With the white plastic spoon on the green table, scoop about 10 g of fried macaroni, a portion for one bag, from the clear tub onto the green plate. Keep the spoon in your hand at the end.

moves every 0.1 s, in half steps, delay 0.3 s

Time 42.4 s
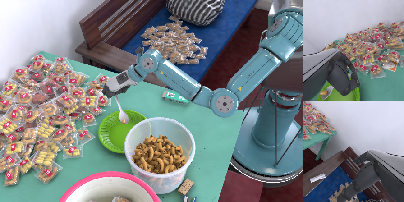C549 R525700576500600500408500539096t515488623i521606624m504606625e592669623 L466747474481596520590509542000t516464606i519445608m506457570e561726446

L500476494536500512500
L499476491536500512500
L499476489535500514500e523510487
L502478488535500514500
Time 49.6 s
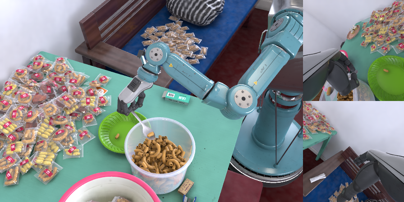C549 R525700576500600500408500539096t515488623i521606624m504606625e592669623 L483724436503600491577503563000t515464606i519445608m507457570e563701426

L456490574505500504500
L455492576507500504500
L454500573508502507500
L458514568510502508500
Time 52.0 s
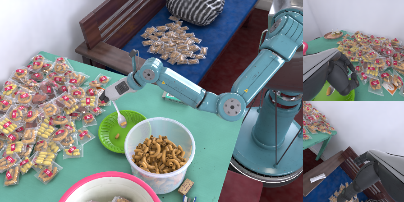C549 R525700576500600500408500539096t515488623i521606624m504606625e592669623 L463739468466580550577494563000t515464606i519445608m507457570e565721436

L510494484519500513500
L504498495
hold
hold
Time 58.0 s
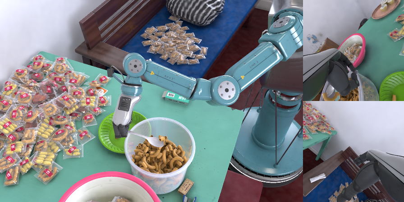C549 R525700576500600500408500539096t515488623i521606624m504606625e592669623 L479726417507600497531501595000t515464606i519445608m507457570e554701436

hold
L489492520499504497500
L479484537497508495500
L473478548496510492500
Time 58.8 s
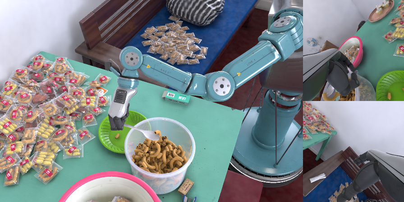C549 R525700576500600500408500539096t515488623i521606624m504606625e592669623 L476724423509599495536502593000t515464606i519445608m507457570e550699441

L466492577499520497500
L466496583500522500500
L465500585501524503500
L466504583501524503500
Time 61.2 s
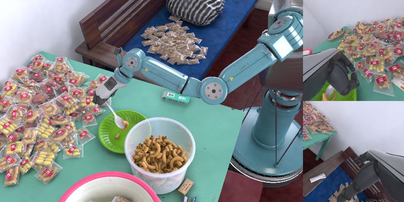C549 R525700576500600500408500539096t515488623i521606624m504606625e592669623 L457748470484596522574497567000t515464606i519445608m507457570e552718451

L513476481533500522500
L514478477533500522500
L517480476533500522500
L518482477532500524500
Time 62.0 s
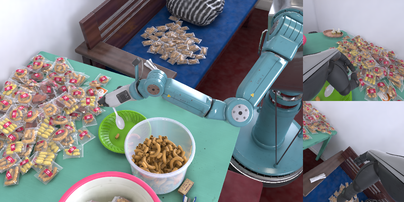C549 R525700576500600500408500539096t515488623i521606624m504606625e592669623 L461736464457566562576490564000t515464606i519445608m507457570e571724433

hold
L501456490498490499500
L501412479499478497500
L501388473499472497500
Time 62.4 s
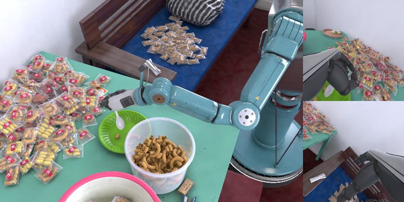C549 R525700576500600500408500539096t515488623i521606624m504606625e592669623 L463734461452555569577489563000t515464606i519445608m507457570e575726432

L503390473499472497500
L505394468499472497500e468450487
L508400458499470497500
L515420437499466497500i501504498m500500501
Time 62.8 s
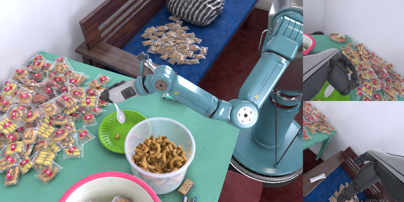C549 R525700576500600500408500539096t515488623i521606624m504606625e592669623 L463720457445556562569489572000t515464606i519445608m507457570e571722431

L522446421499464497500t501496498i501505498
L529474407499464497500t501495498m500499500
L534494400497464497500t501494497i501505497m500500499
L535510398497464497500
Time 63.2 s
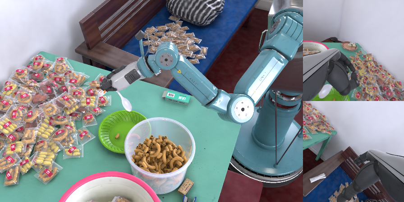C549 R525700576500600500408500539096t515488623i521606624m504606625e592669623 L464699447433557548551488585000t515464606i519445607m507457570e566712429

L533522401499466497500t500493496i501506496m500500499
L526548412499468497500
L517572425499472497500t500491495i501507496m500500499e529534501
L505590449499480497500e527538507
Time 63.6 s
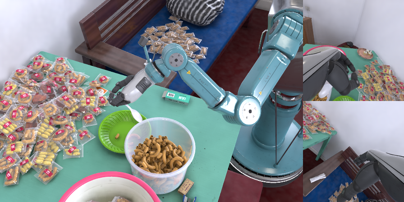C549 R525700576500600500408500539096t515488623i521606624m504606625e592669623 L471696426424559528527489596000t515464607i519445607m507456570e570711425

L499594472498488499500t501490495i502508496m500500499e523542512
L507582485498494499500t504491496i501507497e527542513
L520562492500496500500t504493497i501506497m500500499e533538509
L532546494t504492497i501507497m500500499
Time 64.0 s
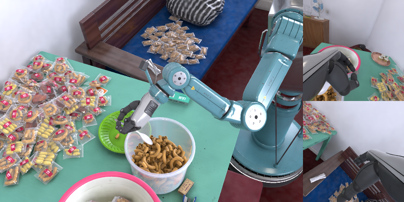C549 R525700576500600500408500539096t515488623i521606624m504606625e592669623 L474709410421560513508489599000t514462605i519448606m507456569e576718425

L535540495t504491496i501508496
L534534494t504490495i502509495m500499499
L522522497499500497500t504489494i502510494
L509510499t504490495i501509495m500500497
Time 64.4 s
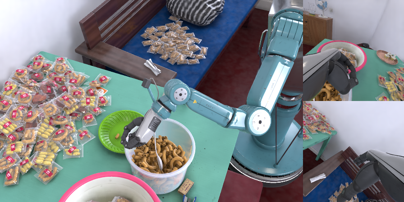C549 R525700576500600500408500539096t515488623i521606624m504606625e592669623 L478724408421560510505489599000t515459605i520449606m507456568e582726427

L502502501t503495497i501505497m500500497
Lt503499500i501501500m500500497
Li501500500
Lm500500501
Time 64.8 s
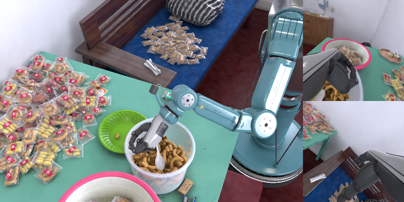C549 R525700576500600500408500539096t515488623i521606624m504606625e592669623 L483728407421561510504489599000t515459605i519450607m507456566e587730427

Li500500499m500500503
Lt501499499m500500503
Lm500500503
hold
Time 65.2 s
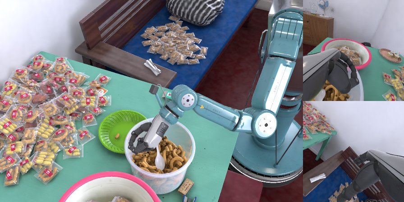C549 R525700576500600500408500539096t515488623i521606624m504606625e592669623 L483728407421561510504489599000t516460606i520449608m507456563e588730427

hold
hold
hold
hold
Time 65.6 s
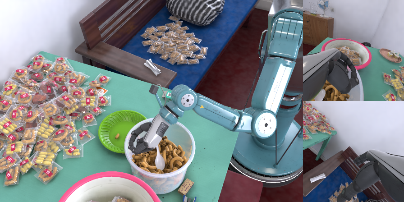C549 R525700576500600500408500539096t515488623i521606624m504606625e592669623 L483728407421561510504489599000t517460606i520449607m507456567e588730428

hold
hold
hold
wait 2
L507502504496514499500t501500500i499500500m500500501
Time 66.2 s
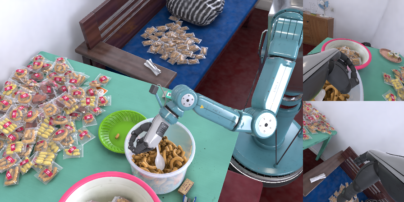C549 R525700576500600500408500539096t515488623i521606624m504606625e592669623 L483728407421561510504489599000t517460606i520449607m507456568e588730427

L516504508491530497500t501505500i499495501m500501503
L520504509489536496500t501510502i499487501m500501505
L520504511489536496500t500511501i498485500m500500505
L518504510491536497500t500509501i498490500
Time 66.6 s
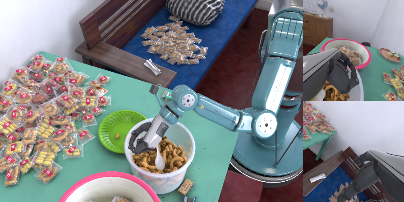C549 R525700576500600500408500539096t515488623i521606624m504606625e592669623 L483728407422561511505490599000t517460606i520449607m507456568e589730427

L520504511491536497500t500504499
L520504511489536496500e535482478
L517506512489536496500
L518506510491536497500
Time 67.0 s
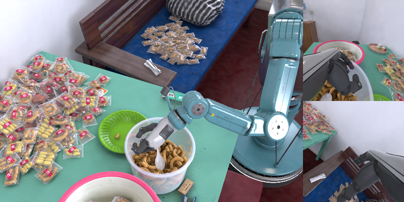C549 R525700576500600500408500539096t515488623i521606624m504606625e592669623 L488730410429565527533498594011t517471607i518434608m507456573e597729424

L518506510491536497500t500499500i500501500
L518506510489534496500
L517506512489534496500
L517508512489536494500
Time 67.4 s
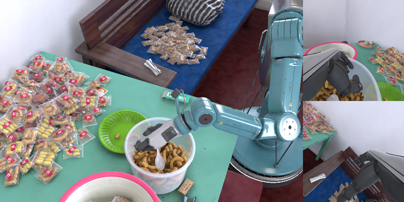C549 R525700576500600500408500539096t515488623i521606624m504606625e592669623 L492731413439569539557504582013t517473606i517433608m507456574e604726420

L517508512491536495500
L517510512491536497500
L517508512489536496500
L517508512489536496500
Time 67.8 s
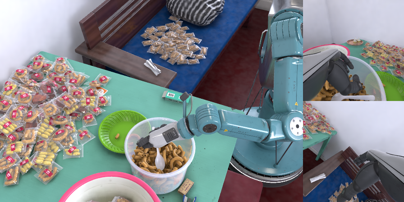C549 R525700576500600500408500539096t515488623i521606624m504606625e592669623 L496732416451574546573507567012t517472606i517434608m507456574e607722416

L518510515489536496500
L518512515489536496500
L517508512491534497500
L510504508494522498500
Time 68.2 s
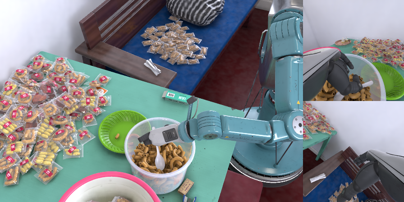C549 R525700576500600500408500539096t515488623i521606624m504606625e592669623 L500734418466579551589509545012t517472606i517434608m507456574e607719415

hold
hold
hold
hold
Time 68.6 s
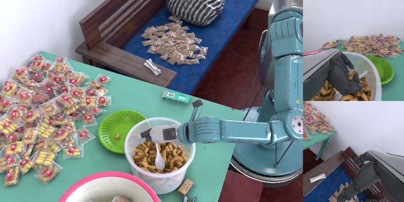C549 R525700576500600500408500539096t515488623i521606624m504606625e592669623 L504736421481583552597510521012t517472606i517434608m507456574e606717414

hold
hold
hold
hold
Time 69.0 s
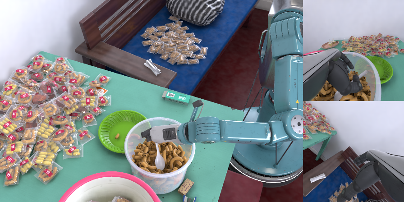C549 R525700576500600500408500539096t515488623i521606624m504606625e592669623 L504736421481584552597509520012t517472606i517434608m507456574e606717414

hold
hold
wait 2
L499504502
L496518513499500496500e497494497
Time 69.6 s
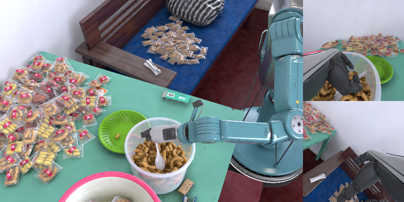C549 R525700576500600500408500539096t515488623i521606624m504606625e592669623 L504736421481583552597509521012t517472606i517434608m507456574e605717414

L490530524501500492500e493490496
L490532524500500494500e494498500
L494524517
L499512510
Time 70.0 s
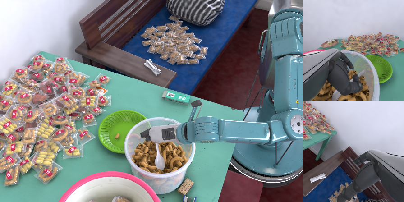C549 R525700576500600500408500539096t515488623i521606624m504606625e592669623 L504739423483584552598507520012t517472606i517434608m507456574e605717414

hold
hold
hold
hold
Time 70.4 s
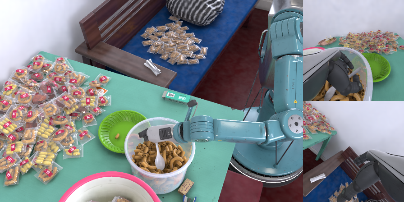C549 R525700576500600500408500539096t515488623i521606624m504606625e592669623 L502743426484584552598506521012t517472606i517434608m507456574e604717414

hold
hold
hold
hold
Lt500497500i500503500
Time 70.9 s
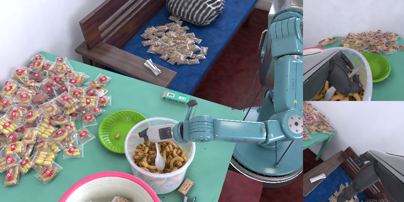C549 R525700576500600500408500539096t515488623i521606624m504606625e592669623 L502743426484584552598506521012t517472606i517434608m507456574e604717414

Lt500496500i501505500
Lt500496500
Lt500497500i501505500
Li500505500
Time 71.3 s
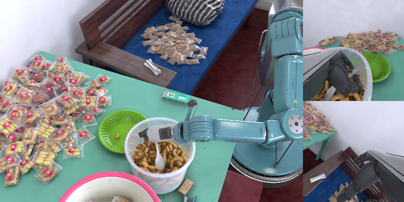C549 R525700576500600500408500539096t515488623i521606624m504606625e592669623 L502743426484584552598506521010t518470606i518436608m507456574e604717414

Lt500498500i500505500
Lt500498500i500505500
Lt500497500i501505500
Lt500501500i500501500
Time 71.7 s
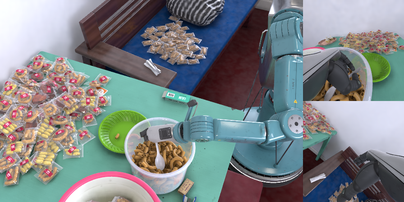C549 R525700576500600500408500539096t515488623i521606624m504606625e592669623 L502743426484584552598506521003t518467606i518442608m507456574e604717414

L500502500t500500499i500501499
Lt501497498i501503497m500500497
Lt501495498i501505497
Lm500500497
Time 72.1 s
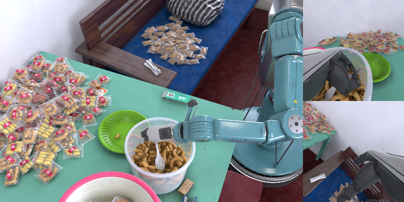C549 R525700576500600500408500539096t515488623i521606624m504606625e592669623 L503743426484584552598506521000t517466606i519445608m507456574e604717414

Lt501494498i501505498m500500497
Lm500500497
Lm500500497
Lt500494497m500500497
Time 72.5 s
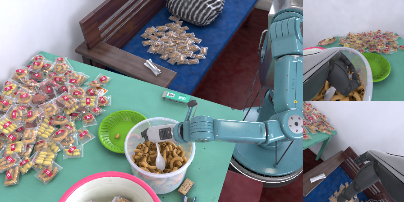C549 R525700576500600500408500539096t515488623i521606624m504606625e592669623 L503743426484584552598506521000t518466606i519446607m507456571e605717414

hold
Lm500500497
hold
L500498500
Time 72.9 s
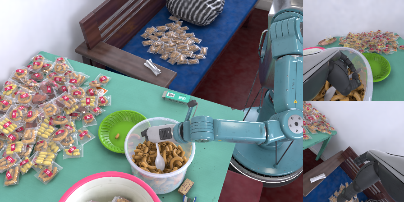C549 R525700576500600500408500539096t515488623i521606624m504606625e592669623 L503743426484584552598506521000t518465607i519446608m507456567e605717414

L500492500m500499498
L501488498
L499486497
L499484496
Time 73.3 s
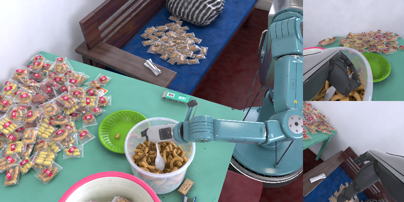C549 R525700576500600500408500539096t515488623i521606624m504606625e592669623 L503743426484584552598506521000t518465607i519446608m507456564e605717414

L501478496
L502470494
L502458494
L500456494
